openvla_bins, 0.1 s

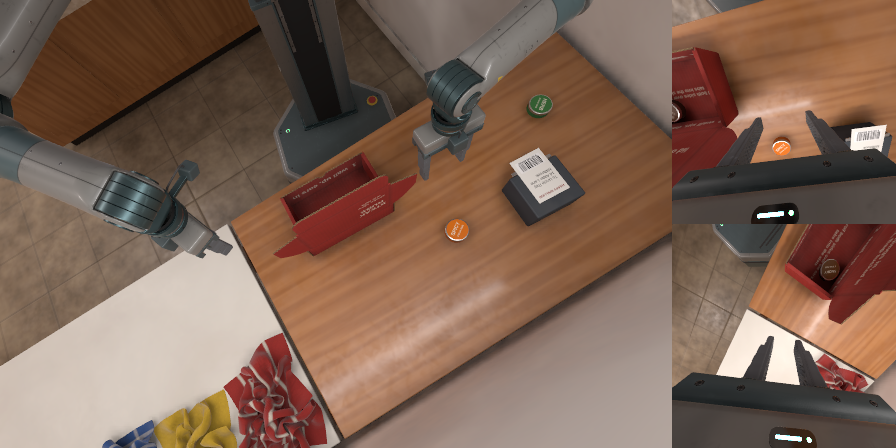R -245 37 764, 16 27 95, 79 55 -28, 38. L 241 -136 841, 18 32 93, 88 -47 -1, 80. Base. Camera 922, -16 -26 -95

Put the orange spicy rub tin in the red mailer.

128 128 128 128 128 128 76 132 146 126 128 128 128 159 128 128 128
